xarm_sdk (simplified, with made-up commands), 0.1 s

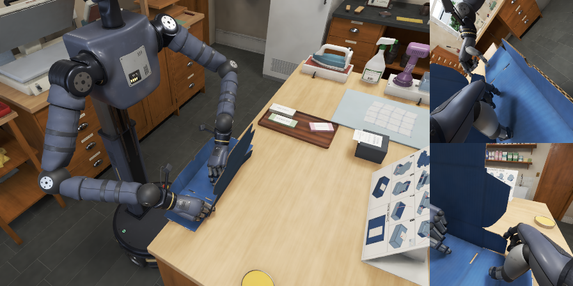R 507 -176 923, 11 54 -83, 98 9 19, 41, tips 15 8 125, 15 85 125, 6 44 75, -10 40 66, -21 39 59. L 462 4 896, 21 1 -98, -7 100 0, 52, tips 10 -2 125, 14 -96 126, 6 -44 73, -10 -41 65, -21 -39 58. Base. Camera 870 -669 1799, -39 62 -68, 85 52 -1
right.set_servo_cartesian([506.7, -175.6, 922.6, 167.3, -31.5, 102.0])
right.set_gripper_position(364)
right.move_thumb(15.2, 8.4, 124.5)
right.move_index(15.0, 85.2, 125.4)
right.move_middle(5.9, 43.9, 74.5)
right.move_ring(-9.8, 39.9, 66.1)
right.move_little(-21.0, 38.8, 59.3)
left.set_servo_cartesian([461.8, 4.0, 896.0, -180.0, 12.0, -175.8])
left.set_gripper_position(465)
left.move_thumb(10.5, -2.4, 124.6)
left.move_index(13.9, -95.9, 125.6)
left.move_middle(6.0, -43.8, 72.7)
left.move_ring(-9.8, -40.7, 65.0)
left.move_little(-21.3, -39.4, 58.1)
base.move(0.0, 0.0, 0.0)

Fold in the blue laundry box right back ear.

right.set_servo_cartesian([478.0, -173.7, 926.0, 167.5, -31.5, 101.9])
right.set_gripper_position(365)
right.move_thumb(15.3, 8.3, 124.5)
right.move_index(15.3, 85.1, 125.5)
right.move_middle(5.9, 43.4, 74.3)
right.move_ring(-9.9, 40.0, 66.2)
right.move_little(-21.5, 38.7, 59.2)
left.set_servo_cartesian([461.4, 10.0, 880.3, -180.4, 11.3, -175.7])
left.set_gripper_position(528)
left.move_thumb(14.8, 3.9, 124.2)
left.move_index(14.8, -97.9, 125.3)
left.move_middle(6.0, -43.8, 72.0)
left.move_ring(-9.8, -40.8, 65.2)
left.move_little(-20.6, -39.7, 57.9)
